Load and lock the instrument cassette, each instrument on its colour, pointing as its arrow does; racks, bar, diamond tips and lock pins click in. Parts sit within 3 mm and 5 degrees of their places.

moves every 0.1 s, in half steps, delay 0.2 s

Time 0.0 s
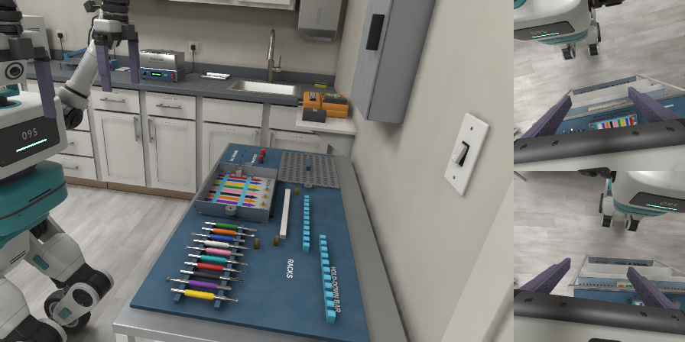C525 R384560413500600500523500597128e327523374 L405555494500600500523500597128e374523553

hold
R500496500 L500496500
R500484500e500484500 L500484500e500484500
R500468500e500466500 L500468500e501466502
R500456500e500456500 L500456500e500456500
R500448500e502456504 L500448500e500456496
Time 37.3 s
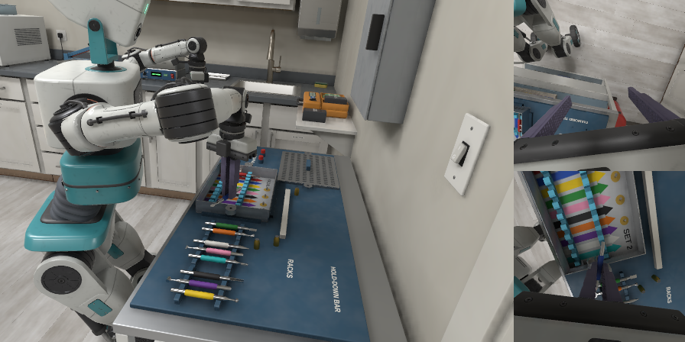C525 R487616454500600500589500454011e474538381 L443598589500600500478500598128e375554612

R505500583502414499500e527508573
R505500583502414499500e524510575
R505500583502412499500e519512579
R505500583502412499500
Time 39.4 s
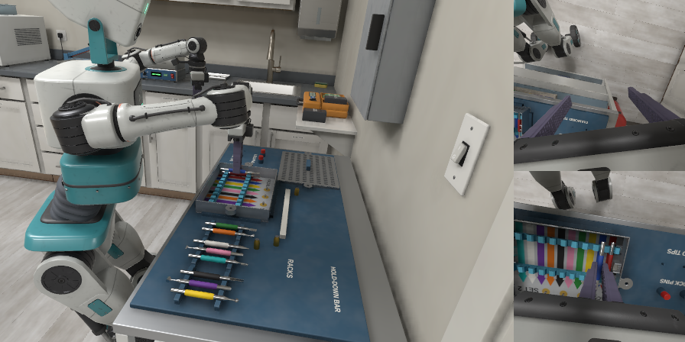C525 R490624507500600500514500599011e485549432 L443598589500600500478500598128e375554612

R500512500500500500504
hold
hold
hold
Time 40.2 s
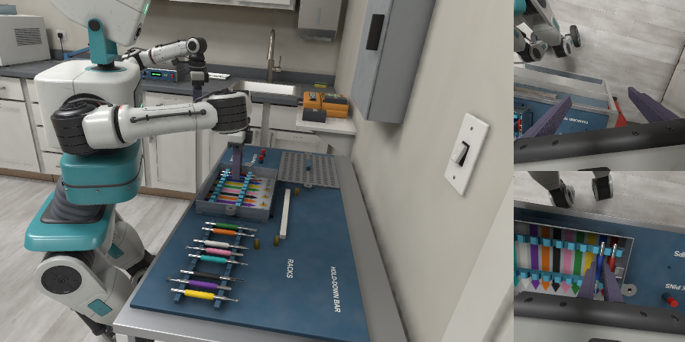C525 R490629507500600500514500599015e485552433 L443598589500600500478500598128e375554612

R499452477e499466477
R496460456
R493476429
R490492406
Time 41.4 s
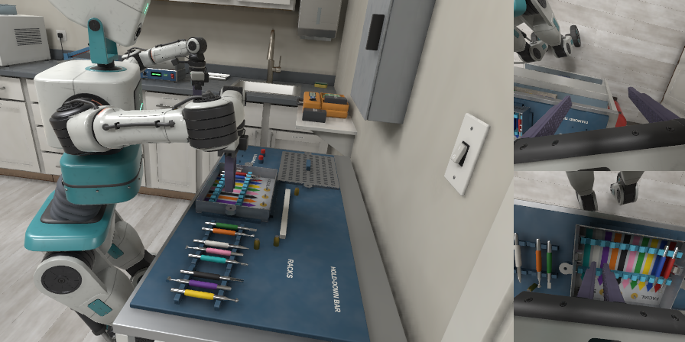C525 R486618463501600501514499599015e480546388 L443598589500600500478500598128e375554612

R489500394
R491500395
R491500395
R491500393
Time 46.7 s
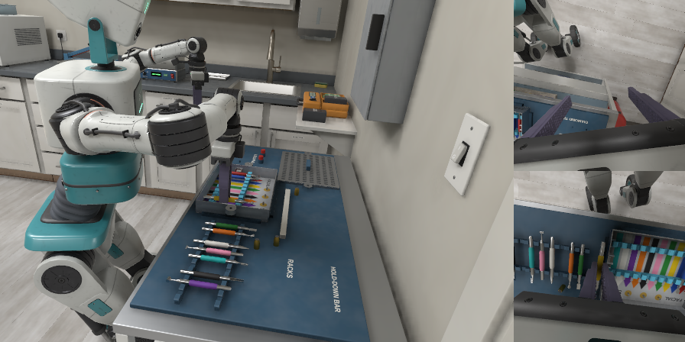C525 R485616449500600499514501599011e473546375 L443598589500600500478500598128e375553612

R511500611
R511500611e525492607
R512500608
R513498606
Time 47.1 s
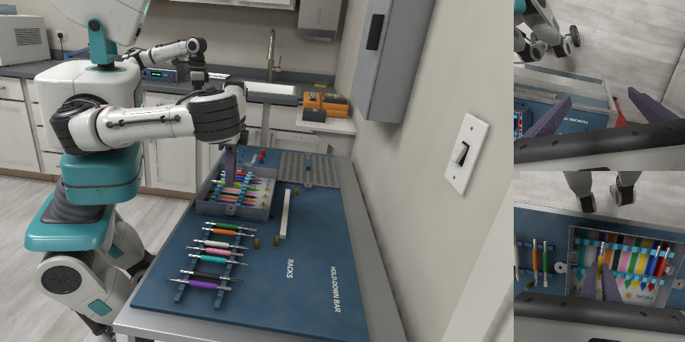C525 R487616473500600499514501599011e483544399 L443598589500600500478500598128e375554612

R511500596
R509512566
R506520534
R506514513
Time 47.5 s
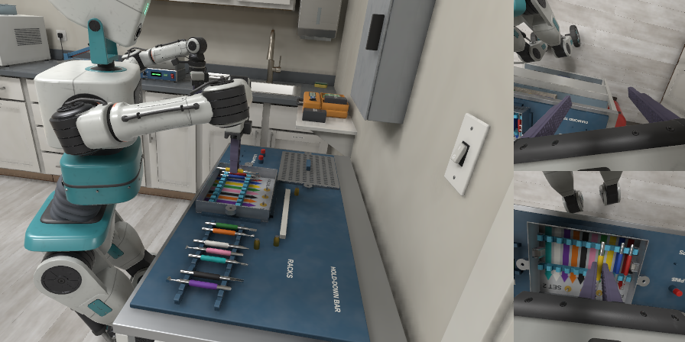C525 R488616496500600499514501599011e485544422 L443598589500600500478500598128e375554612

R503506503
hold
hold
hold
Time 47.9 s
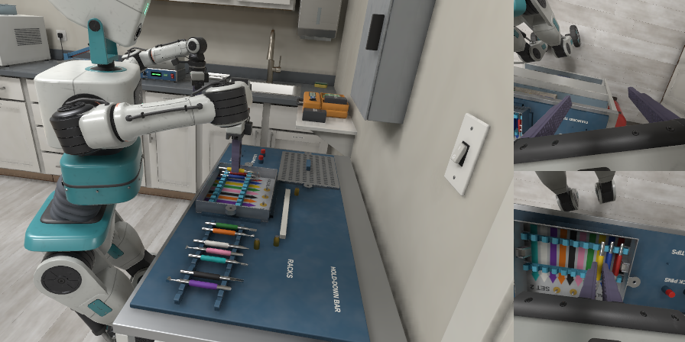C525 R489619501500600500514500599011e485546426 L443598589500600500478500598128e375554612

hold
R499512498
R500524500
R502532499
R503532501
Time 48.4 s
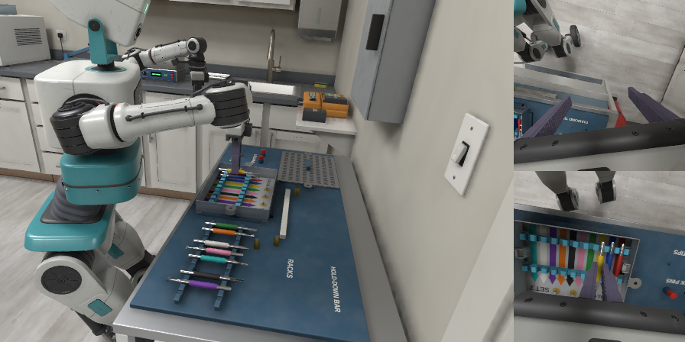C525 R489621501500600500514500599011e485546426 L443598589500600500478500598128e375554612

R500528500
R500522500500500500510
R500512500500500500504
hold
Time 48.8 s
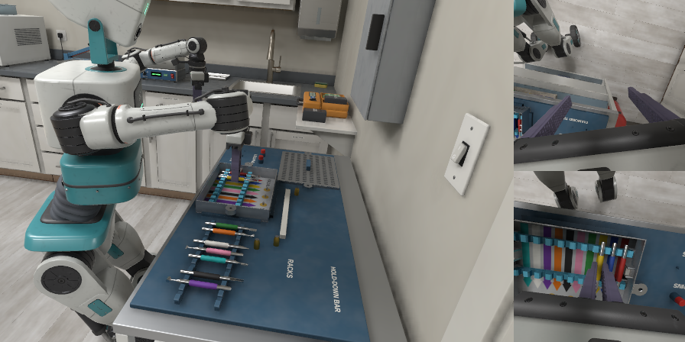C525 R489628501500600500514500599011e486550426 L443598589500600500478500598128e375554612

hold
hold
hold
hold
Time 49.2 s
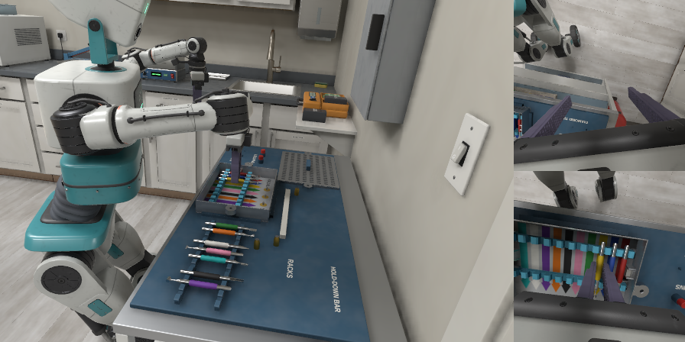C525 R489629501500600500514500599015e486550426 L443598589500600500478500598128e375554612

hold
R500476500
R499454494
R498452475
R498462451
R499478422e497480423
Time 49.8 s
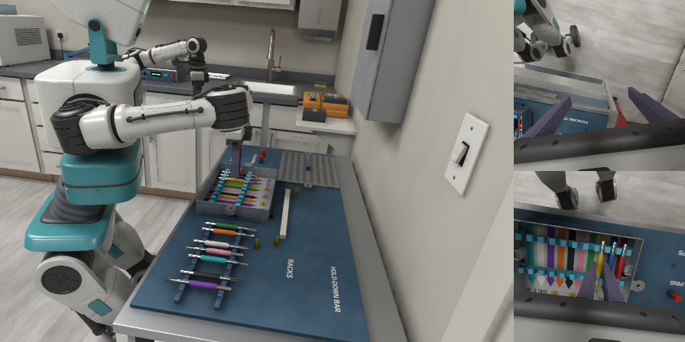C525 R489622500500600500514500599015e486548426 L443598589500600500478500598128e375554612

R498492400e493486403
R496500391
R495500389
R495502389
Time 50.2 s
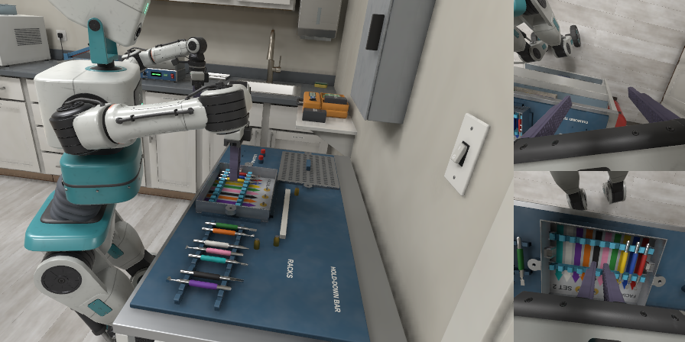C525 R489618482501600500514500599015e485544410 L443598589500600500478500598128e375554612

R497502388
R497500388
R496500391e445508404
R496500395e440508413
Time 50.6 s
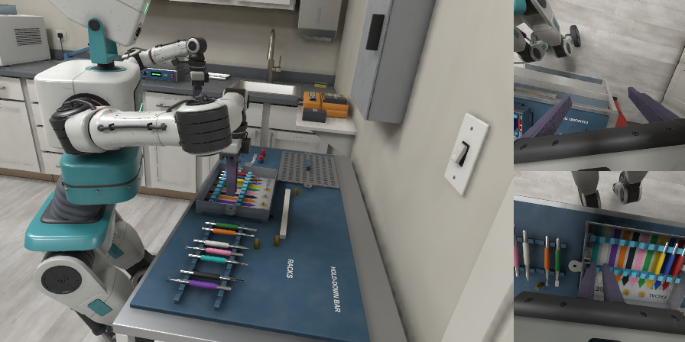C525 R488618457500600501514499599015e479546385 L443598589500600500478500598128e375554612

R498502405
R499512433
R499520463
R499514487
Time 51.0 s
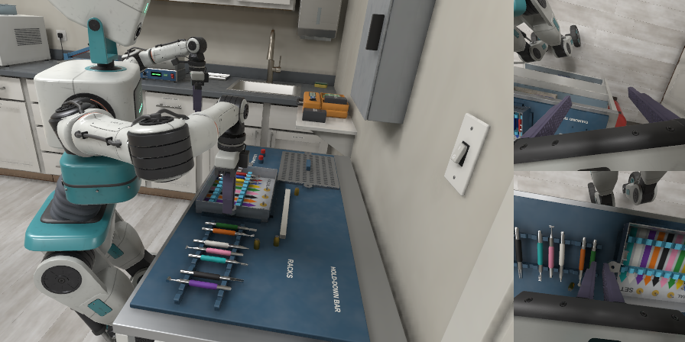C525 R488619436500600501514499599015e466549365 L443598589500600500478500598128e375553612

R499506498
hold
hold
R500516500
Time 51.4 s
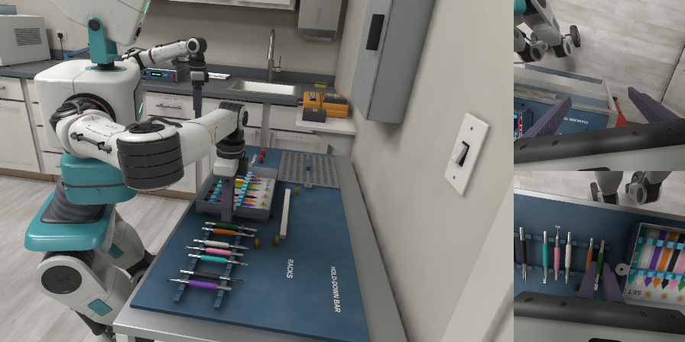C525 R487621433500600500514500599015e463551362 L443598589500600500478500598128e375553612

R500532500
R498536501
R498528501
R501516502
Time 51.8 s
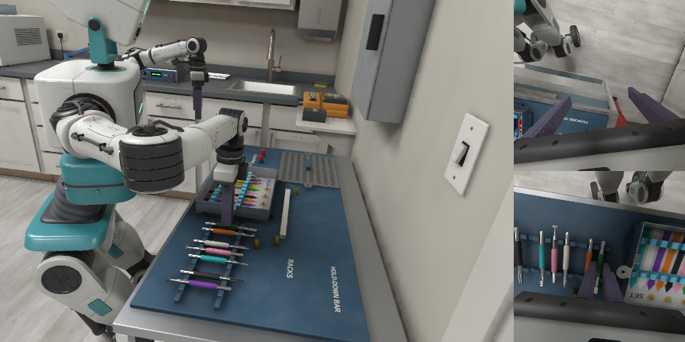C525 R487626433500600500514500599015e463552362 L443598589500600500478500598128e375553612

hold
hold
R500500500500500500485
hold
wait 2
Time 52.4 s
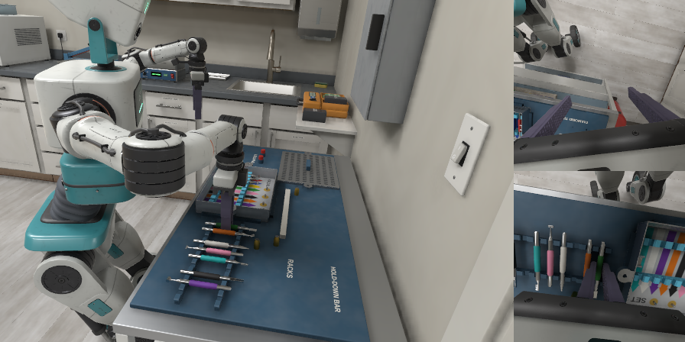C525 R487629433500600500514500599015e464554362 L443598589500600500478500598128e375553612

hold
hold
R500478500
R501456502
R501444517
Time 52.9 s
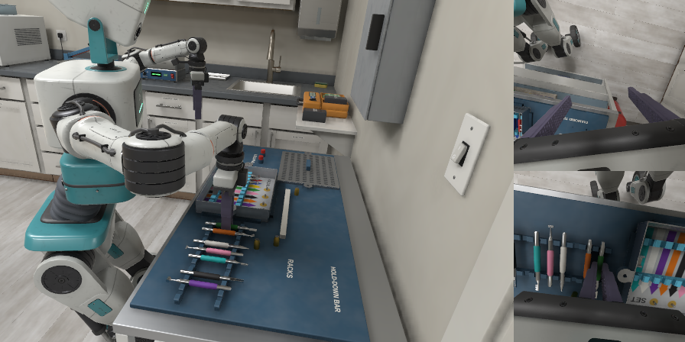C525 R487629433500600500514500599011e464554362 L443598589500600500478500598128e375553612

R501446537e522466530
R501464567
R501484589
R502496601
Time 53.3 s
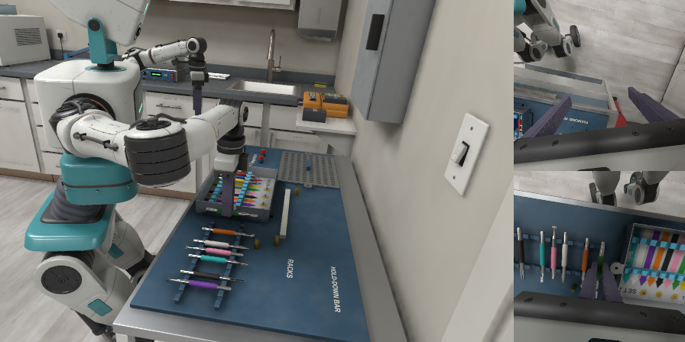C525 R487618437500600500514500599011e466549365 L443598589500600500478500598128e375554612

R503500603
R501500604e543486595
R501500604e535486596
R503500603e528490599
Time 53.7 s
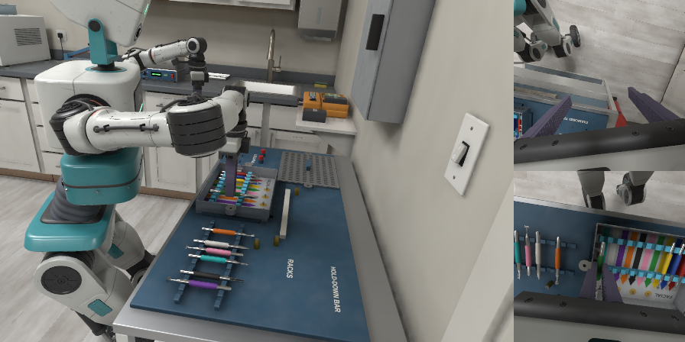C525 R488616458500600499514501599011e478545384 L443598589500600500478500598128e375554612

R503500603
R504500599
R502502586
R502512560
